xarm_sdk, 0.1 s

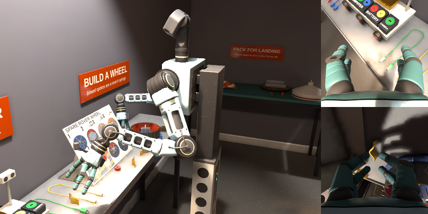R 440 -121 65, -27 33 -91, 6 -93 -36, 20, tips 19 -18 131, 19 18 131, -19 18 131, -19 -18 131. L 270 582 175, 33 58 -74, 74 -65 -17, 112, tips 19 66 131, 19 -66 131, -19 -66 131, -19 66 131. Base. Camera -326 1339 762, 32 -90 -30, -94 -34 2
right.set_servo_cartesian([439.5, -121.2, 65.4, -158.5, 13.3, 8.8])
right.set_gripper_position(149)
right.move_thumb(18.7, -18.0, 131.3)
right.move_index(18.6, 17.8, 131.1)
right.move_middle(-18.6, 17.7, 130.8)
right.move_ring(-18.6, -17.9, 130.9)
left.set_servo_cartesian([269.9, 582.1, 175.4, -166.8, -40.3, 40.2])
left.set_gripper_position(850)
left.move_thumb(18.6, 66.0, 131.1)
left.move_index(18.6, -66.1, 131.0)
left.move_middle(-18.6, -66.1, 131.0)
left.move_ring(-18.6, 66.0, 131.1)
base.move(0.0, 0.0, 0.0)

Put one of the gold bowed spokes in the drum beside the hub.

right.set_servo_cartesian([439.5, -110.6, 34.6, -158.4, 13.2, 8.7])
right.set_gripper_position(73)
right.move_thumb(18.7, -12.0, 131.3)
right.move_index(18.6, 12.8, 131.1)
right.move_middle(-18.6, 13.7, 130.8)
right.move_ring(-18.6, -12.9, 130.9)
left.set_servo_cartesian([270.1, 582.1, 175.3, -166.8, -40.3, 40.2])
left.move_thumb(18.6, 66.1, 131.0)
left.move_index(18.6, -66.2, 131.0)
left.move_ring(-18.6, 66.2, 131.0)
base.move(0.0, 0.2, 0.0)
